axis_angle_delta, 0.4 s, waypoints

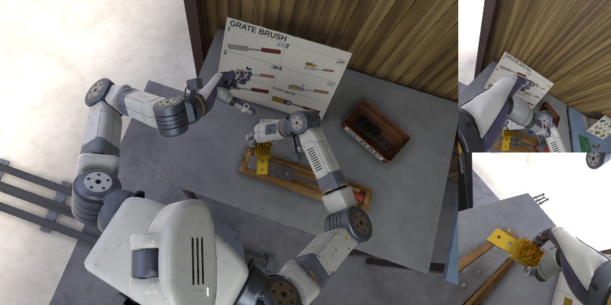R 487 -15 96, 1 -1 -100, -46 89 -1, 46, tips 15 16 124, 24 77 125, 7 77 125, -10 43 56, -22 42 51. L 478 61 451, 44 -83 -35, -80 -54 27, 96, tips 15 12 123, 21 -106 124, 4 -106 125, -13 -107 122, -28 -104 102. Base. Camera 121 -81 1300, 22 12 -97, 50 -86 1

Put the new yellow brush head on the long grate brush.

right position: -3.2 -2.1 0.0; rotation: 0.00 0.01 1.00 45.9; gripper: 3.1; thumb: 0.2 3.0 -0.7; index: -0.1 -1.4 -0.2; middle: -0.1 -1.5 -0.4; ring: 0.0 0.0 0.0; little: 0.0 0.0 0.0
left position: 0.0 0.0 0.0
